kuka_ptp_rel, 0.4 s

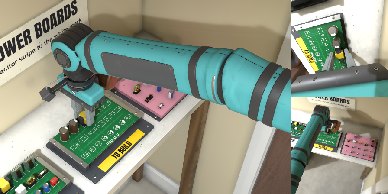R joints -11 15 93 0 72 93, 784 142 32, 0 0 -100, 99 14 0, 32. Camera 174 538 873, 48 -48 -73, -68 -73 3

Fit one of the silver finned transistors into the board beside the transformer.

PTP_REL {A1 1.09, A2 -0.44, A3 -1.71, A4 0.00, A5 2.14, A6 -1.08}
